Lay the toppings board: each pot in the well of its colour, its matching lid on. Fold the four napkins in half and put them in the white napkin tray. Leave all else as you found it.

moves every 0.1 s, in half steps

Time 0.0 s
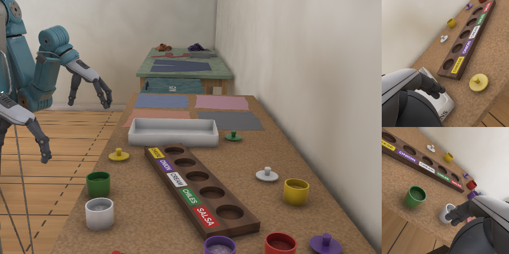C518 R407576436500600500599500485096t515488623i521606624m504606625e331573419 L420573531500600500401500515096t515512623i521394624m504394625e363579567

hold
R509502504500498500500
R522504513500494500500
R538508521500488500500
R553512528500484500500
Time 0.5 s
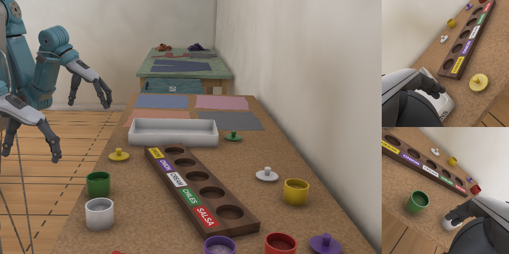C518 R413577439500600500600500491096t515488623i521606624m504606625e334573420 L420573531500600500401500515096t515512623i521394624m504394625e363579567

R564512534500480500500
R570514538500478500500
R573516539500478498500
R573516539500478498500
R568514537500480498500
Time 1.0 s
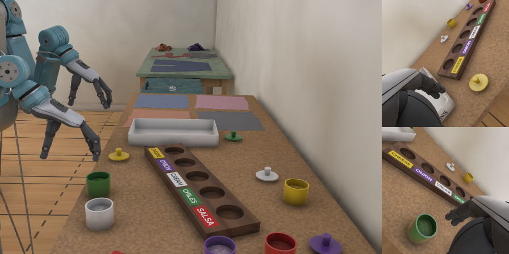C518 R431581449499600499599501510096t515488623i521606624m504606625e349570424 L420573531500600500401500515096t515512623i521394624m504394625e363579567

R558512533502482498500
R546508524502486498500
R533506517500490498500
R518504510
hold
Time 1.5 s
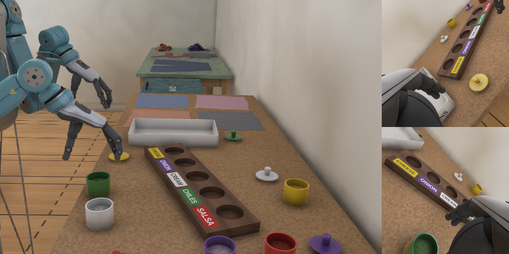C518 R441583454500600500598500520096t515488623i521606624m504606625e357568428 L420573531500600500401500515096t515512623i521394624m504394625e363579567

hold
R500500500
R502506500t500506501i500494501m500494500
R504514501t500511501i500489501m500488500
R506524501t500506502i500496501m500496500
R508528502t500514502i500492501m500495500
